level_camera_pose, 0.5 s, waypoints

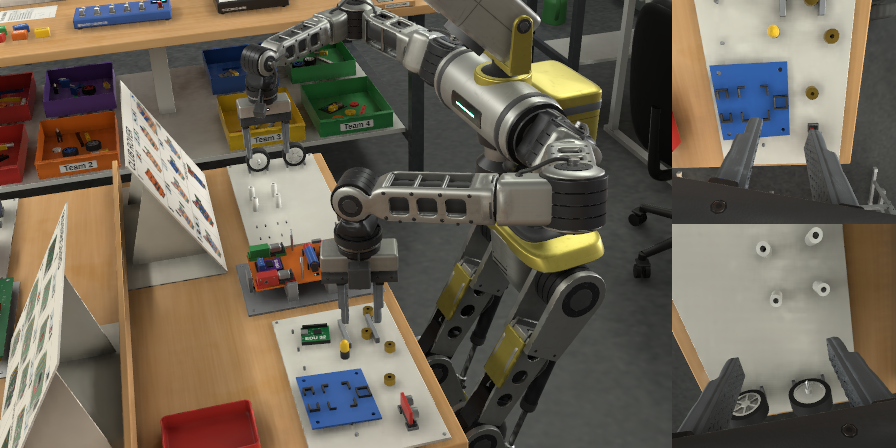R -192 850 1703, 0 100 0, -97 0 -24, 72. L 1 798 1031, 0 100 0, 100 0 -2, 38. Base. Camera 948, -2 53 85, 100 5 0
R452712676500600500403500476072 L500699508500600500600500498038 B500500500

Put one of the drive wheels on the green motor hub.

R443718699
